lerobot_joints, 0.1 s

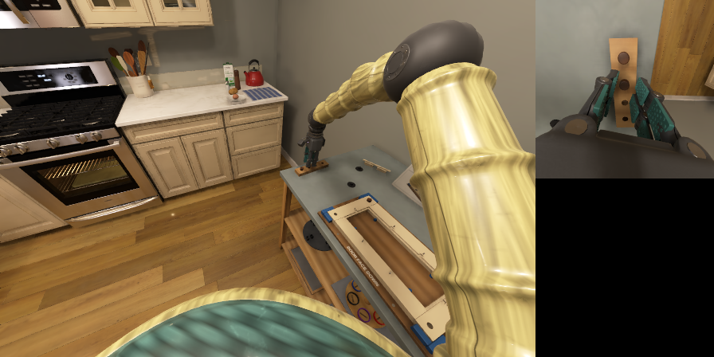R joints 122 -11 17 69 -11 -53 -92, 888 55 60, 0 0 -100, 90 45 0, 30. Torso joints 624. Base. Camera 129 26 618, 69 23 -68, 32 -95 0
{"j1.pos": 122.3, "j2.pos": -11.4, "j3.pos": 16.8, "j4.pos": 69.5, "j5.pos": -10.5, "j6.pos": -53.0, "j7.pos": -91.5, "grip.pos": 27, "t1.pos": 624.1, "forward.pos": 0.0, "left.pos": 0.0, "turn_left.pos": 0.0}

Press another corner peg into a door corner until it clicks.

{"j1.pos": 121.5, "j2.pos": -11.5, "j3.pos": 16.6, "j4.pos": 69.6, "j5.pos": -10.7, "j6.pos": -52.1, "j7.pos": -91.4, "grip.pos": 27, "t1.pos": 624.2, "forward.pos": 0.0, "left.pos": 0.0, "turn_left.pos": 0.0}
